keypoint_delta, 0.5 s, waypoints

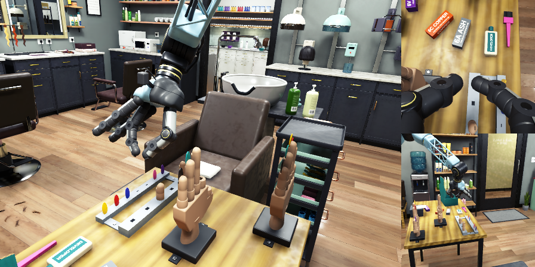R -123 267 561, -27 82 -51, -88 0 47, 10, tips 0 -19 175, 30 120 161, 0 14 177, -30 121 160. Base. Camera 493, 2 37 93, 100 -5 0

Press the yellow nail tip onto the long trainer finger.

R394636530500500499492500505t500499501i500506496m500504501r500504496 B500500500
